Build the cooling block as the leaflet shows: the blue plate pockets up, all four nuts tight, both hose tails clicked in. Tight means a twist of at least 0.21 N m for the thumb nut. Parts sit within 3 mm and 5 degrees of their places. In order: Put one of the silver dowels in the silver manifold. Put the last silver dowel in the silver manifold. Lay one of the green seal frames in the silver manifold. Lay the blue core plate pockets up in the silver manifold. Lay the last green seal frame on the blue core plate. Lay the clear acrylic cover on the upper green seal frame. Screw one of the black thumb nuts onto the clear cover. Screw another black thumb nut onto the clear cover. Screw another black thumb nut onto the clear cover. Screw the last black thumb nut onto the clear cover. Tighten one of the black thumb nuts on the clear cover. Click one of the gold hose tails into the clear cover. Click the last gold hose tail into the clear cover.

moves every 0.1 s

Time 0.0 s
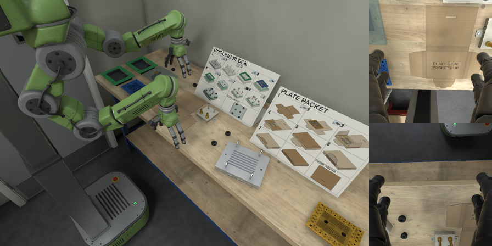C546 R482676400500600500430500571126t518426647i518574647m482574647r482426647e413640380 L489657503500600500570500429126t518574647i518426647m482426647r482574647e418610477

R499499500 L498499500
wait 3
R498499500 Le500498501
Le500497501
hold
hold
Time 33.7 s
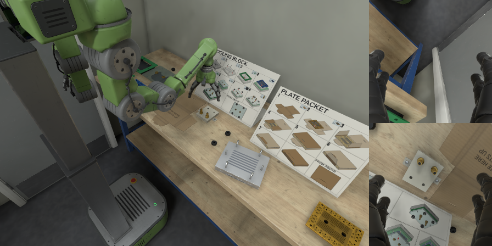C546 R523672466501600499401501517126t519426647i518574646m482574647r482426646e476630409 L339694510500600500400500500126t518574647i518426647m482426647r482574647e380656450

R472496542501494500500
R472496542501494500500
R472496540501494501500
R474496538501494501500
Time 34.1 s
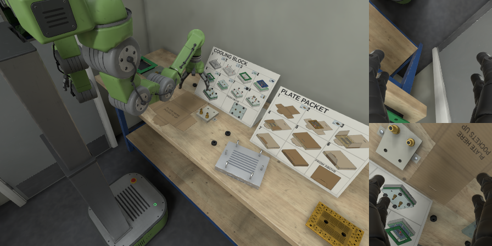C546 R510670485500600499400500508126t519426647i518574646m482574647r482426646e474627421 L339694510500600500400500500126t518574647i518426647m482426647r482574647e380656450

R478497533501494500500
R481497527501495500500
R486498519
R491498513502498500500
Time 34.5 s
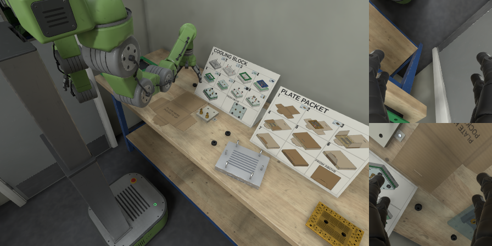C546 R502669498500600499400500501126t519426647i518574646m482574647r482426646e472624429 L339694510500600500400500500126t518574647i518426647m482426647r482574647e380656450

R494498508
R495498505501499500500
R497499502
hold
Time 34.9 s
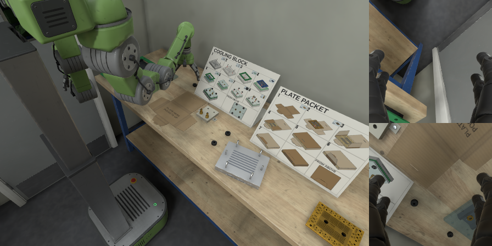C546 R500669502500600500400500499126t519426647i518574646m482574647r482426646e472623431 L339694510500600500400500500126t518574647i518426647m482426647r482574647e380656450

hold
hold
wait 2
R502500498
hold
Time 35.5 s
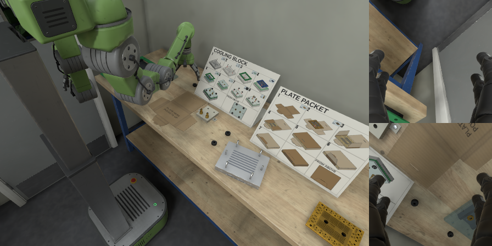C546 R500669501500600500400500499126t519426647i518574646m482574647r482426646e472624431 L339694510500600500400500500126t518574647i518426647m482426647r482574647e380656450

hold
R500499498
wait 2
B501501506
B502503516
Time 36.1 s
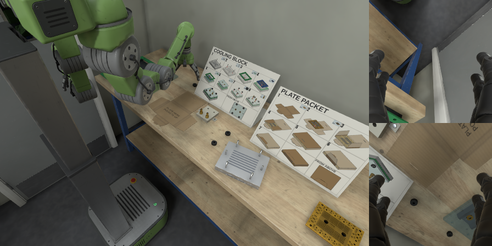C546 R499669503500600500400500498126t519426647i518574646m482574647r482426646e472624432 L337694509500600500400500499126t518574647i518426647m482426647r482574647e380656450

B503506528
B503508539
B504510549
B505512557
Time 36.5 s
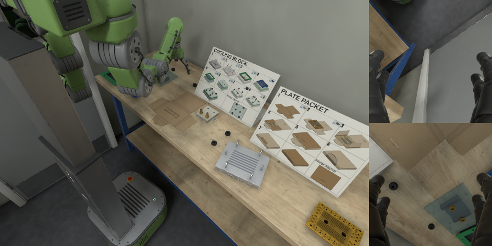C546 R483669518500600500401500485126t519426647i518574646m482574647r482426646e466624443 L322694504500600500401500486126t518574647i518426647m482426647r482574647e373656450

B505514564
B506515570
B506515574
B506516576
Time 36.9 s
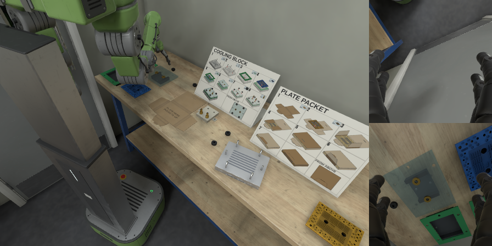C546 R452669540500600500407500464126t519426647i518574646m482574647r482426646e453624461 L298694490500600500406500465126t518574647i518426647m482426647r482574647e360656449

B506516577
B506516575
B506515572
B505514566
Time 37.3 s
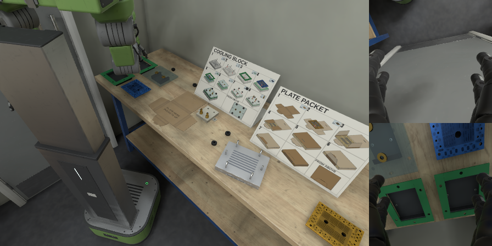C546 R416669554500600500417500444126t519426647i518574646m482574647r482426646e434624478 L277694471500600500417500445126t518574647i518426647m482426647r482574647e346656445

B505512560
B505511552
B504509543
B503507533
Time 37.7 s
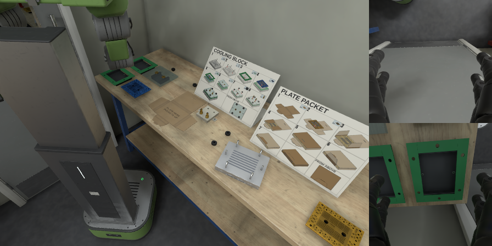C546 R391669559500600500426500432126t519426647i518574646m482574647r482426646e418624487 L266694456500600500426500433126t518574647i518426647m482426647r482574647e338656440

B502504521
B501502509
hold
hold
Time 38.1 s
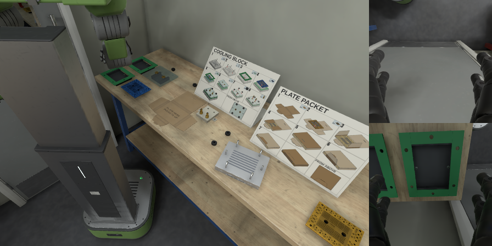C546 R386669559500600500428500430126t519426647i518574646m482574647r482426646e415624489 L264694453500600500428500431126t518574647i518426647m482426647r482574647e336656439

hold
hold
hold
R497509499
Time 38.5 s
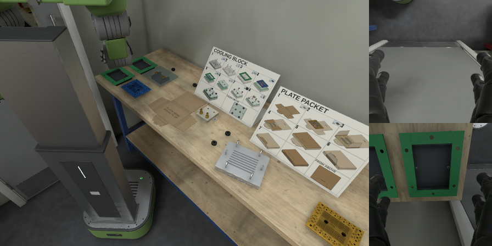C546 R386670559500600501428500430126t519426647i518574646m482574647r482426646e415624489 L264694453500600500428500431126t518574647i518426647m482426647r482574647e335656439

R495518499500499500500
R497519499
R500515499
R502508498
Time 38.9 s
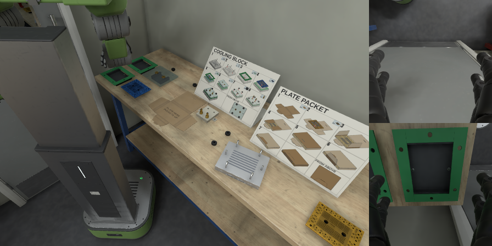C546 R385678559500600500429500430126t519426647i518574646m482574647r482426646e414626489 L264694453500600500428500431126t518574647i518426647m482426647r482574647e335656439

R501502498
hold
R501499499
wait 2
Rt500498499i500502499m500501499r500498499
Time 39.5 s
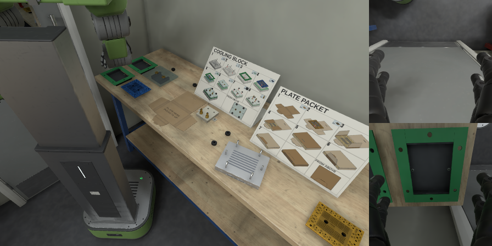C546 R385678559500600500429500430126t519426647i518574646m482574647r482426646e414627488 L264694453500600500428500431126t518574647i518426647m482426647r482574647e335656439

Rt500491495i500509496m500509495r500491496
Rt500481488i500519489m500519489r500481489
Rt500477484i500524485m500525485r500476485
Rt500481485i500521486m500521486r500479486
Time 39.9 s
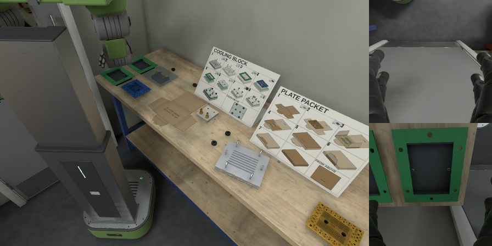C546 R385678559500600500429500430126t519406634i518593635m482594635r482407635e414627488 L264694453500600500428500431126t518574647i518426647m482426647r482574647e335656439

hold
hold
hold
hold
R500515499t500501500i500499500m500499500r500501500
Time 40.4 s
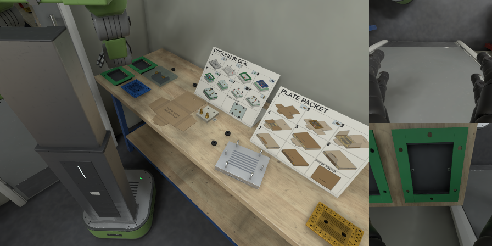C546 R385678559500600500429500430126t519399627i518602629m482602629r482398629e414627488 L264694453500600500428500431126t518574647i518426647m482426647r482574647e335656439

R500531500t500503502i500495503m500495503r500505503
R500537500i500498501m500498501r500502501
R500535501500500501500i500498501m500498501r500502501
R500533500t500506504i500493505m500493505r500507505
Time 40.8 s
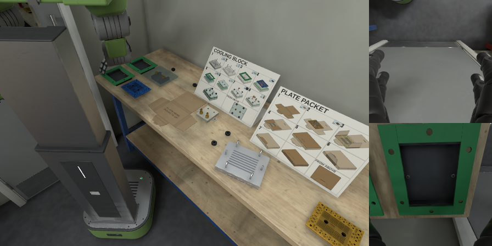C546 R384693559500600499429500430126t519402629i518599631m482599631r482401631e414630489 L264694453500600500428500431126t518574647i518426647m482426647r482574647e335656439

R499528500t500502502i500498502m500498502r500502502
R500523499t500505504i500493505m500493505r500507505
R501517499t500498499i500503498m500502498r500498498
R501511499
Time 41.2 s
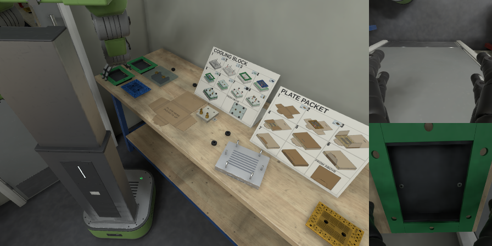C546 R384703560500600499429499430126t519406632i518594635m482594635r482406635e414631489 L264694453500600500428500431126t518574647i518426647m482426647r482574647e335656439

R501506499i500504497
R501503499
Rr500499499
hold
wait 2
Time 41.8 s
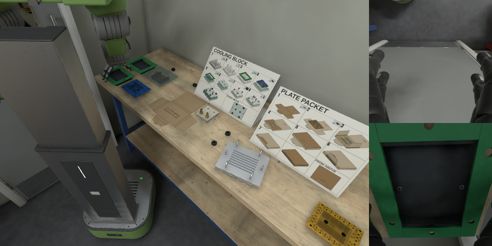C546 R384705560500600500429500430126t519403630i518598632m482597632r482403632e414631489 L264694453500600500428500431126t518574647i518426647m482426647r482574647e335656439

hold
R500499499
hold
R500499498
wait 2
Rt500503503i500498501m500497502r500503502
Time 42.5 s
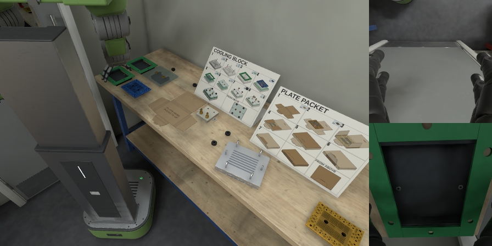C546 R384705560500600500429500430126t519403630i518598632m482597632r482403632e414632489 L264694453500600500428500431126t518574647i518426647m482426647r482574647e335656439

Rt500509507i500492504m500491506r500509506
Rt500512510i500489507m500487508r500513508
Rt500512509i500489507m500489507r500511507
Rt500511508i500489508m500490507r500510507
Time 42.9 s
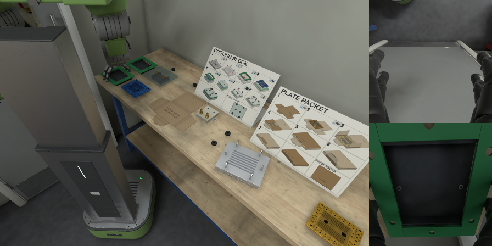C546 R384705560500600500429500430126t519413639i518588638m482588638r482413638e414632489 L264694453500600500428500431126t518574647i518426647m482426647r482574647e335656439

Rt500503501i500495503m500494503r500505503
Rt500510504i500482507m500480508r500518507
Rt500519507i500469510m500466511r500532510
Rt500523508i500465511m500463511r500537511
Ri500466510
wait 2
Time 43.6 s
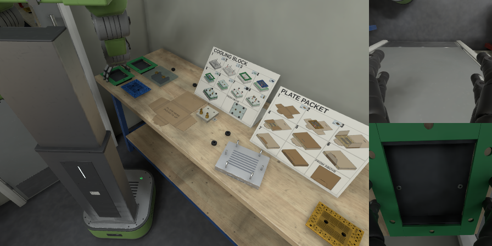C546 R384705560499600500429499430126t519415640i518586639m482586639r482415639e414631489 L264694453500600500428500431126t518574647i518426647m482426647r482574647e335656439

R501497499
R501493499
R501487500
R501482499
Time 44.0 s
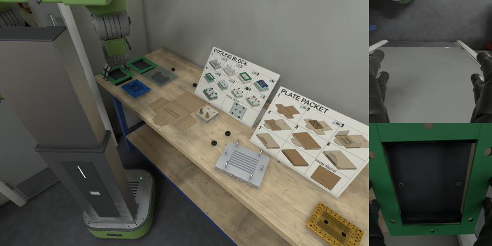C546 R384701560500600500429500430126t519415640i518586639m482586639r482415639e414631489 L264694453500600500428500431126t518574647i518426647m482426647r482574647e335656439

R501477499
R501477499
R501485499
hold
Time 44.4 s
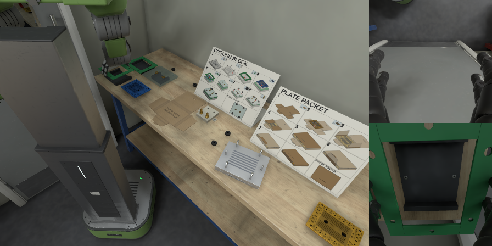C546 R384694560500600500429500430126t519415640i518586639m482586639r482415639e414631488 L264694453500600500428500431126t518574647i518426647m482426647r482574647e335656439

hold
hold
R514495493500498500500
R528490487500497500500
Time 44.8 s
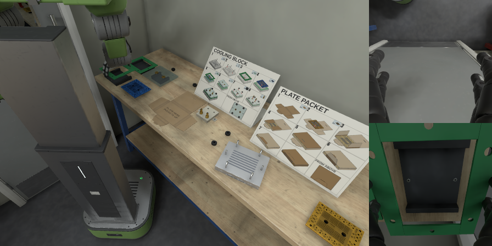C546 R387693558500600500430500428126t519415640i518586639m482586639r482415639e415632487 L264694454500600500428500431126t518574647i518426647m482426647r482574647e335656439

R539487482500496500500
R545485481500495500500
R548484479499494500500
R548484479499494499500
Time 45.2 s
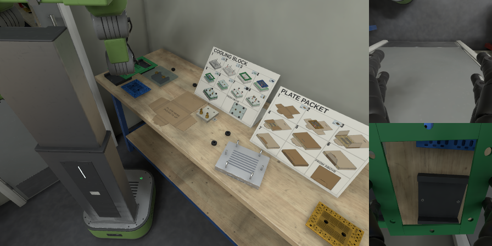C546 R407686550499600500436500423126t519415640i518586639m482586639r482415639e425637477 L264694453500600500428500431126t518574647i518426647m482426647r482574647e335656439

R548485480499495499500
R548485480499495499500
R548484479499495499500
R548484479499495499500
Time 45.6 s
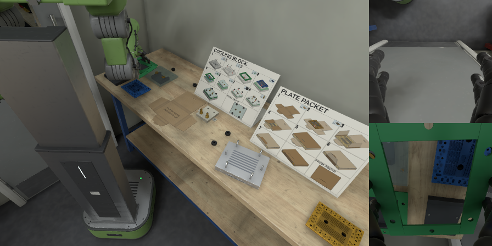C546 R427679541499600500442500418126t519415640i518586639m482586639r482415639e433637468 L264694453500600500428500431126t518574647i518426647m482426647r482574647e335656439

R549484479499494499500
R549485479499494499500
R549485479499495499500
R547485480499495499500
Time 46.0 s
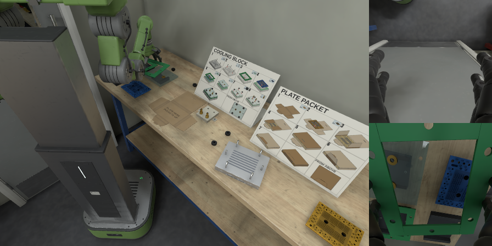C546 R448673533500600500449500414126t519415640i518586639m482586639r482415639e438634460 L264694453500600500428500431126t518574647i518426647m482426647r482574647e335656439

R544485481499495499500e509483488
R540486483499495499500e507482490 Le501498500
R533489485500496499500e506488493
R525492488500497499500e505492496 Le500501500
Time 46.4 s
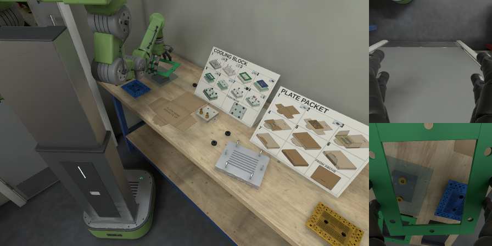C546 R464667526500600500455500411126t519415640i518586639m482586639r482415639e442628456 L264694453500600500428500431126t518574647i518426647m482426647r482574647e336655439

R518494492
R512496495499499500500
hold
R502499498500500499500
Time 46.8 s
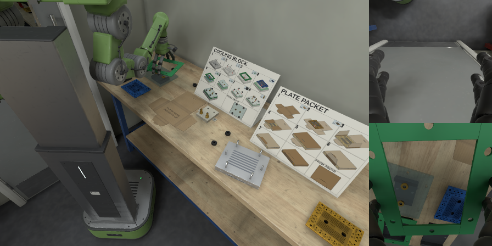C546 R469666525500600499457499410126t519415640i518586639m482586639r482415639e443626456 L264694453500600500428500431126t518574647i518426647m482426647r482574647e336656439

R500499498
hold
R500499499t500523508i500468510m500463510r500535510
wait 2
R500500500
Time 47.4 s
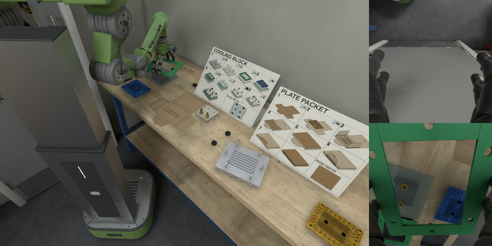C546 R469666525501600500456500410126t519415640i518586639m482585639r482415639e443626456 L264694453500600500428500431126t518574647i518426647m482426647r482574647e336656439

hold
hold
hold
B497500496
B490499485
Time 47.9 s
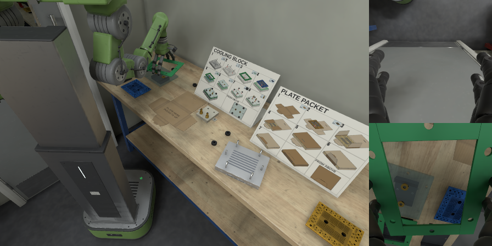C546 R469667524501600499456500410126t519415640i518586639m482585639r482415639e443626455 L264694454500600500427500431126t518574647i518426647m482426647r482574647e336656439

B479497469
B469496453
R502498493501500501500 B462496442
B457496436
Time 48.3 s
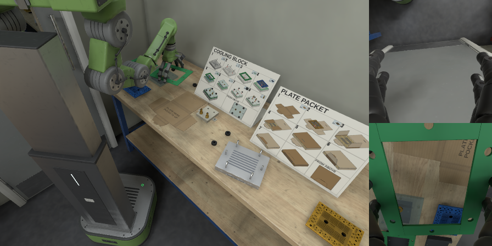C546 R483667500500600499445500417126t519415640i518586639m482585639r482415639e448626434 L271694457500600500419500442126t518574647i518426647m482426647r482574647e340656433

B455496434
B457497435
B462497442
B469497453
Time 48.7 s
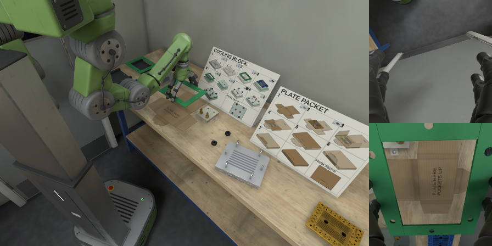C546 R498666460500600500430500429126t519415640i518586639m482586639r482415639e451626404 L282694458500600500409500458126t518574647i518426647m482426647r482574647e344656422

B479498468
B490499484
hold
hold
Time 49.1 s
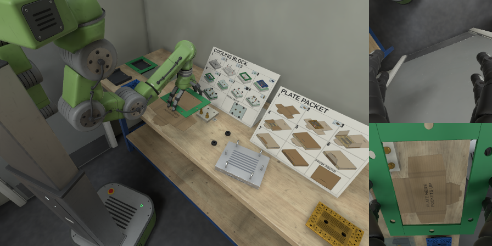C546 R500666447500600500425500434126t519415640i518586639m482586639r482415639e450626394 L284694459500600500407500464126t518574647i518426647m482426647r482574647e345656419

hold
hold
hold
hold
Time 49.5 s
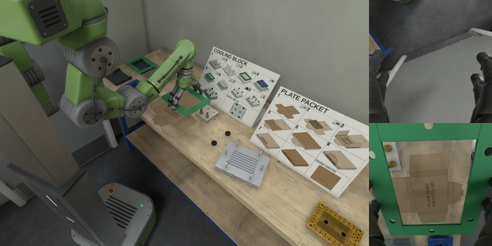C546 R501667448500600500425500433126t519415640i518586639m482586639r482415639e450626394 L285694460500600499407500464126t518574647i518426647m482426647r482574647e345656419

R500502498e500503500 L500502498e500503500
R500510500e500510501 L500510500e500510500
R500518501e500518500 L500518501e500517500
R500523500e500522500 L500524500e501520499
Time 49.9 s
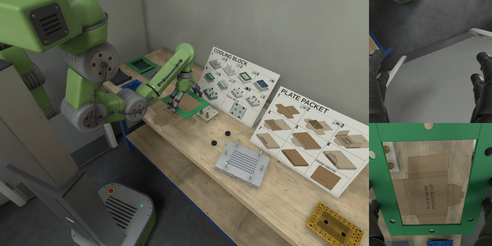C546 R500671448500600500425500433126t519415640i518586639m482586639r482415639e450630394 L285698460500600500407500464126t518574647i518426647m482426647r482574647e345660419

R500524499e500523499 L500525499e502520499
R500521498e500521500 L500522499e501520499
R500518498e500519500 L500519499e500520500
R499517499e500519500 L500517499e500520500
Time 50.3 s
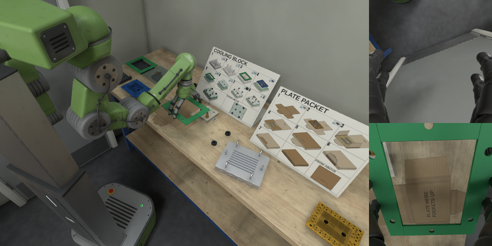C546 R501681448500600500425500433126t519415640i518586639m482586639r482415639e450640394 L285709460500600500407500464126t518574647i518426647m482426647r482574647e345668419

R499514500e500517501 L500514499e499520501
R500507500 L500507499e498513501
hold
hold
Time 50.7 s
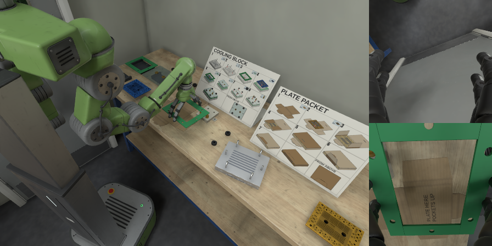C546 R501685448500600500425500433126t519415640i518586639m482586639r482415639e451645394 L285712460500600500407500464126t518574647i518426647m482426647r482574647e345674419

R500499498
hold
R501499498
R509496490500499500500
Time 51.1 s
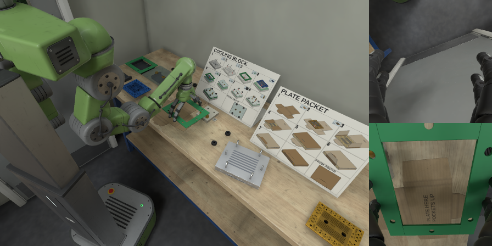C546 R501685448500600500425500433126t519415640i518586639m482586639r482415639e451644394 L285712460500600500407500464126t518574647i518426647m482426647r482574647e345674419

R518491480500497500500
R526488472500496500500
R532487467500495500500
R535487464500495500500
